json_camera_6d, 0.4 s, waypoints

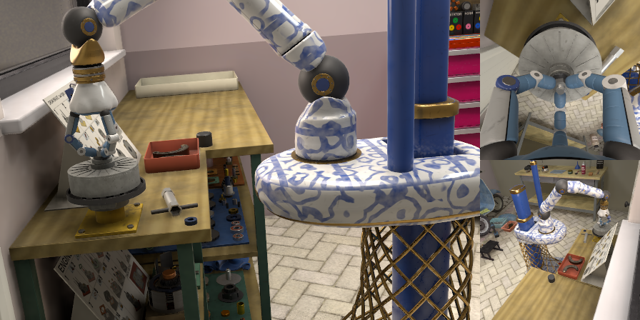R -279 -10 1112, 7 96 28, 97 -13 20, 16, tips 0 -15 133, 15 9 133, -14 8 133. Camera 1225, -7 -96 -28
{"arm": {"position": [-0.279, -0.010, 1.112], "rotation": [-0.230, -0.262, 0.937, 0.970, -0.134, 0.201], "gripper": 0.016, "thumb": [0.000, -0.015, 0.133], "index": [0.015, 0.009, 0.133], "middle": [-0.014, 0.008, 0.133]}}

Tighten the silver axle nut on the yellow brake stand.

{"arm": {"position": [-0.278, -0.008, 1.113], "rotation": [0.587, -0.275, 0.762, 0.806, 0.114, -0.580], "gripper": 0.000, "thumb": [0.000, 0.002, 0.118], "index": [-0.011, -0.006, 0.110], "middle": [0.010, -0.006, 0.110]}}
